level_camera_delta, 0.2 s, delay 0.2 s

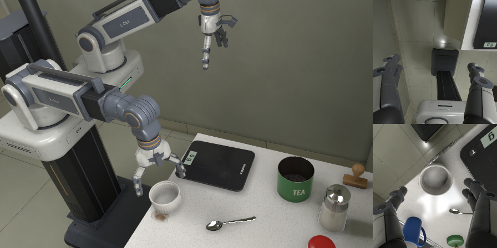R -172 730 626, -1 100 -1, 88 1 48, 111, tips 0 -65 146, 12 64 147, -12 64 147. L 18 584 1036, 1 100 0, -44 0 -90, 126, tips 0 75 145, 12 -74 147, -12 -74 147. Camera 827, -9 65 76, 99 13 0

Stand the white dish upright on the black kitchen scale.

R499509500500500499503t500498500i500502500m500501500 L500500500500500500500
